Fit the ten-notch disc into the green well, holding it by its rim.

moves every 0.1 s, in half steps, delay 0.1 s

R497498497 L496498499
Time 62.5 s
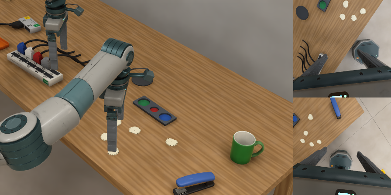C536 R491725507500600500490500401128e443671437 L434734618500600500490500401128e365669668

L498498499
L502498501499498497500
L509498505499496497500
R498498499 L516500510498494495500
L524502517496490494500e506532508
L533506522493486491500e507546511
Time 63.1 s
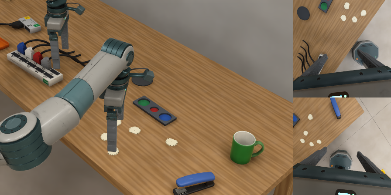C536 R491725507500600500490500401128e443671437 L436734619502600499492499400128e364670668

L543508528491482490500e508556513
L550510532491480488500e510562514
L557514537489478488500e514574513
L565518540489476488500e519582513
L570526543487474489500e526588509
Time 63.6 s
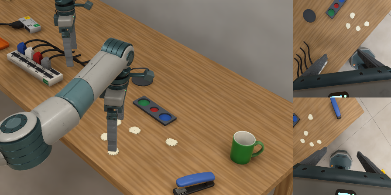C536 R491725507500600500490500401128e443671437 L446737626509599492505492400128e365681671

L575532545487472489500e534596506
L580540545484470490500e540602501
L585546540484468490500e550608496
L589554535486468493500e557614488
L594560527485468495500e569614480
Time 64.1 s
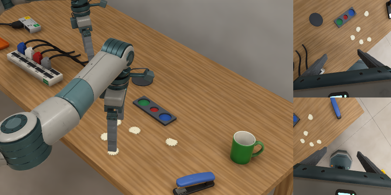C536 R491725507500600500490500401128e443671437 L462744635518597484524480405128e372700672

L600566518486468497500e583610470
L604570507487470500500e592604460
L606572493489472502500e602596451
L610574477490474505500
L611572462491476507500
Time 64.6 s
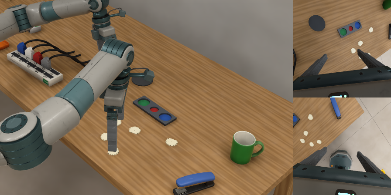C536 R491726507500600500490500401128e443671437 L483758638521595478543471415128e387721666

L611568450493478508500
L609562436497480509500
L607554423500482511500
L604544414502486511500
L601534406505488510500
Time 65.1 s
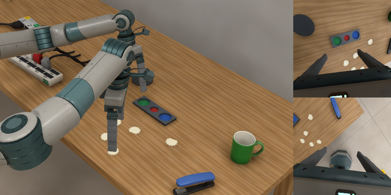C536 R491725507500600500490500401128e443671437 L505772627517596476557471423128e410734651

L594522401509490512500
L586512399511490510500
L580500399514492509500
L571492400514494507500
L563482404517494506500
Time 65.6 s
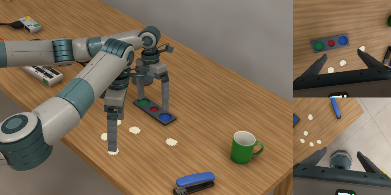C536 R491726507500600500490500401128e443671437 L524777608510598483564480426128e433734630

L558476408518496504500
L549470415518496502500
L542466423518496502500
L535464432518496502500
L530462438516496502500
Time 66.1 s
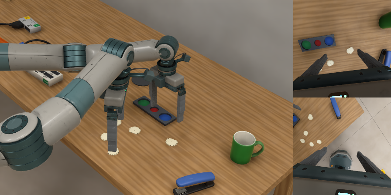C536 R491725507500600500490500401128e443671437 L535772591507600494567491426128e448727610

L525464447515498501500
L518468455513498498500
L513472464511498500500
R496498499 L507476473509498499500
L504484482
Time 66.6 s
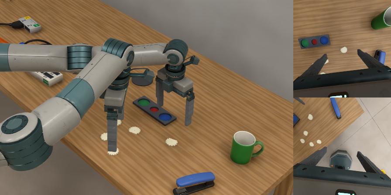C536 R491725507500600500490500401128e443671437 L540766581506600504569499427128e454720597

L502490488
hold
L497496497
hold
hold
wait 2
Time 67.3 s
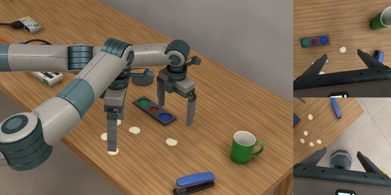C536 R491725507500600500490500401128e443671437 L541765580506600506569500428128e455718594

L494496498
L493494495
hold
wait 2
L494528498499500502480
L494560498497500503460
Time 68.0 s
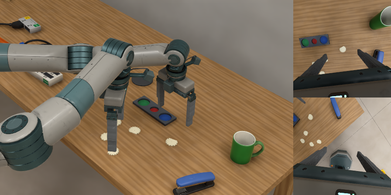C536 R491725507500600500490500401128e443671437 L540765579506600506569500428128e455718595

L494598498494500504460
L495616496494500506473
L493614495494500506500
L494598494494500506500
L493570495
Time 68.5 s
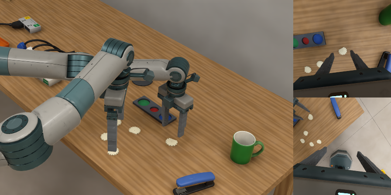C536 R491726507500600500490500401128e443671437 L540785579502600502569500428068e454726592

L494546498497500503500
L494524498
hold
L496502499
hold
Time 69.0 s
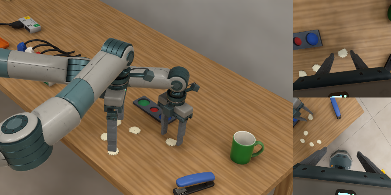C536 R491725507500600500490500401128e443671437 L539793579500600500569500427068e454729589

hold
hold
L496496499500500500496
L497500497
L497504497500500500496
L497508497
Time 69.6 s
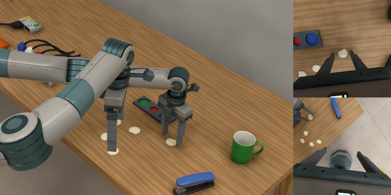C536 R491725507500600500490500401128e443671437 L540793579500600500569500427064e455728589

L497510497500500500496
L497510497
L497510497
L495508496
L495508496
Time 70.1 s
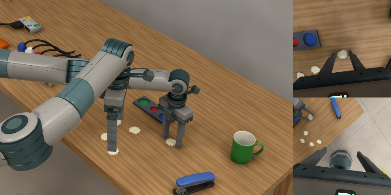C536 R491725507500600500490500401128e443671437 L540796579499600500569500427056e455729587

L495508496
L494508498
L494496498
hold
hold
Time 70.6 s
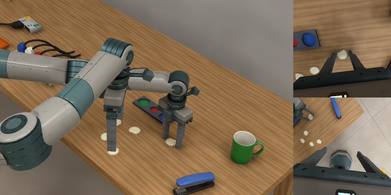C536 R490725507500600500490500401128e443671437 L540797578500600500569500427056e455729587

hold
hold
hold
L496496499501500498485
hold
hold
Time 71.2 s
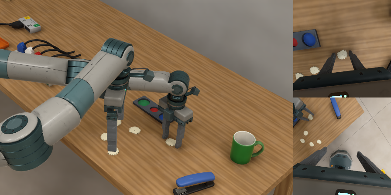C536 R491725507500600500490500401128e443671437 L540797578500600500569500427048e455729587

hold
L494496498
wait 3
L493482502
L490464509
L481446531
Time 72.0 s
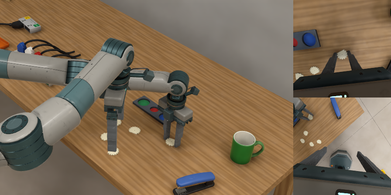C536 R491725507500600500490500401128e443671437 L540796578500600500569500427044e454730588

L470438555
L456442584
L443450607
L437462624
L433474631
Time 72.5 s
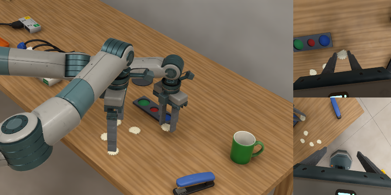C536 R491725507500600500490500401128e443671437 L534786591501600500569499427044e450731603

L432486633
L434496634
L434506634e446502587
L435516630e444502580
L444524612e450506565
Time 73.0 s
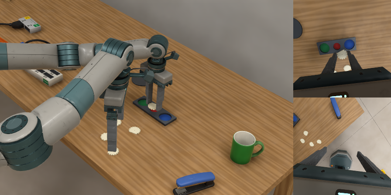C536 R491725507500600500490500401128e443671437 L522784618501600500569499427044e438734624

L454530590e460508547
L469530557
L482522532502500501500
L491514514
L494506504
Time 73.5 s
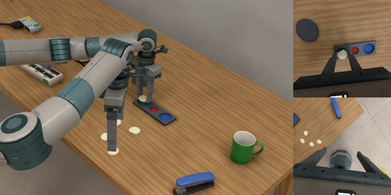C536 R491725507500600500490500401128e443671437 L514789635500600500569500427044e429735634

hold
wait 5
L499496497
hold
hold
hold
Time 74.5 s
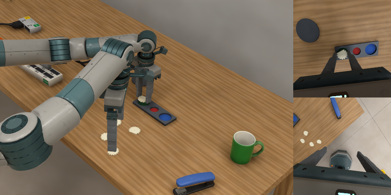C536 R491725507500600500490500401128e443671437 L513791636500600500569500427044e429736634

L501504496
L505510493
L503512492
L499508496
L499504497
hold
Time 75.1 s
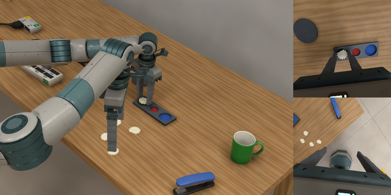C536 R491726507500600500490500401128e443671437 L514792635500600500569500427044e429736633

hold
L497498497
hold
hold
hold
L498496499500500500510
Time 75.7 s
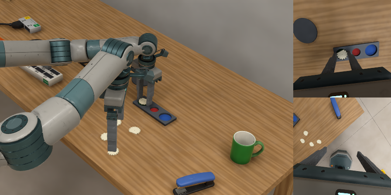C536 R491725507500600500490500401128e443671437 L514793635500600500569500427044e429737633

L498496499500500500508
hold
hold
L497494497
L497480497
L497460497
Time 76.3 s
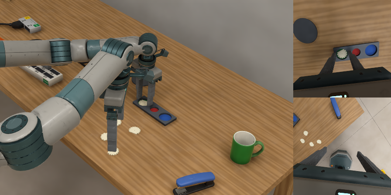C536 R491725507500600500490500401128e443671437 L514793635500600500569500427052e429736633

L496420499
L496388499500500500523
L496374499
L496384499e521438501
L496420499e515452501
